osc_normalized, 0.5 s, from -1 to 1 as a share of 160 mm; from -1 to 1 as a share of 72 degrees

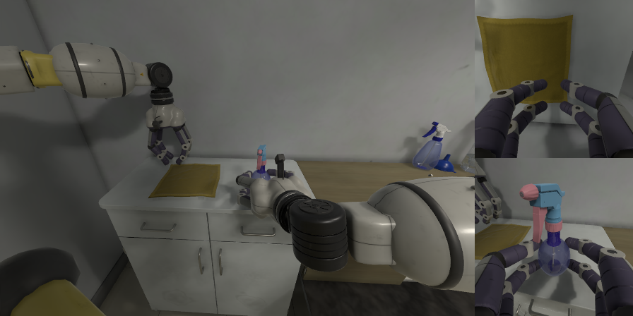R 656 195 75, 76 54 -35, 58 -81 0, 50, tips 30 -38 233, 29 38 233, -29 44 234, -29 -44 234. L 666 613 76, 0 -2 -100, -44 90 -2, 30, tips 30 27 235, 29 -28 235, -29 -28 235, -29 28 235. Camera 164 41 430, 80 40 -45, 45 -89 0

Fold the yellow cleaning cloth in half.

[0.000, 0.001, 0.000, 0.000, 0.000, 0.000, 0.65, 0.000, 0.000, 0.000, 0.000, 0.000, 0.000, 0.000, 0.000, 0.000, 0.000, 0.000, 0.000, -0.009, 0.113, -0.211, 0.000, 0.000, 0.000, 0.70, 0.000, 0.000, 0.000, 0.000, 0.000, 0.000, 0.000, 0.000, 0.000, 0.000, 0.000, 0.000]
